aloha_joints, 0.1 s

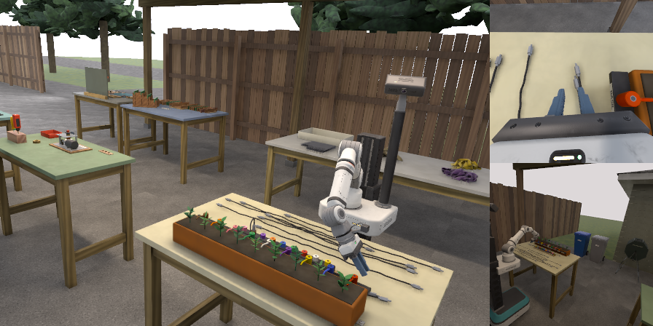R joints -19 52 70 45 59 74, 673 355 82, -10 61 -79, 99 17 1, 25. Torso joints 502. Base. Camera 1868 740 816, -74 -61 -29, -65 76 6
[-0.332, 0.915, 1.227, 0.789, 1.033, 1.298, 0.23, 0.502, 0.000, 0.000, 0.000]

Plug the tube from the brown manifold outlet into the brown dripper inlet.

[-0.325, 0.913, 1.317, 0.992, 0.938, 1.211, 0.23, 0.502, 0.000, 0.000, 0.000]
